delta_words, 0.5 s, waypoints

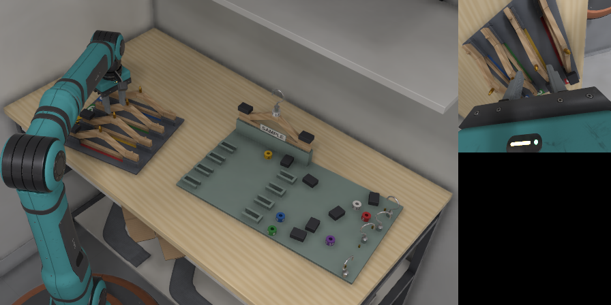R -326 1227 1473, -1 100 0, -70 0 -72, 47. Camera 1376, 2 69 72, 100 -3 0

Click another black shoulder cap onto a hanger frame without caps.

R right 194 near 94 cw 19
